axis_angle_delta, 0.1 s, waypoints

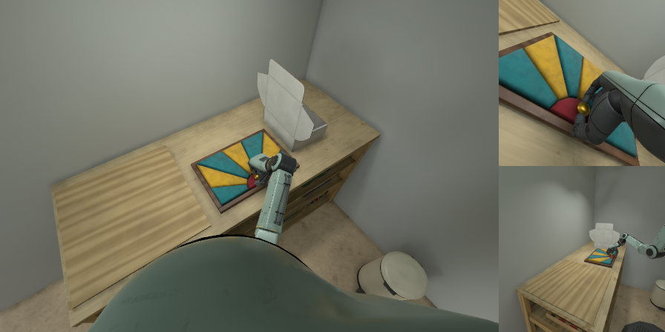R 598 -196 38, 0 1 -100, 96 27 0, 14, tips 23 33 128, 24 78 130, 8 54 76, -13 52 68. Base. Camera 99 -19 872, 56 -15 -82, -27 -96 0

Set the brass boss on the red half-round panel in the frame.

position: -0.1 0.0 -0.2; rotation: -0.02 0.00 -1.00 29.4; gripper: 0.0; thumb: 0.0 0.9 -0.4; index: 0.1 -1.1 -0.5; middle: 0.0 -0.1 0.1; ring: 0.0 0.0 0.0
base: 0.1 0.0 0.0
